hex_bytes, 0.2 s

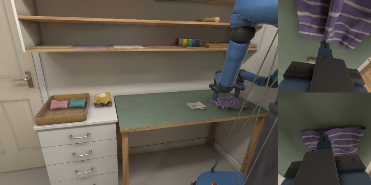R 942 560 1395, 0 100 -2, 26 -2 -97, 3. L 706 560 1328, 0 100 -2, 26 -2 -97, 2. Base. Camera 620, 1 36 93, 100 -2 0

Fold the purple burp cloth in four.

80E7FD7FB800800800FFF8027F87FE800800800FFF800800800
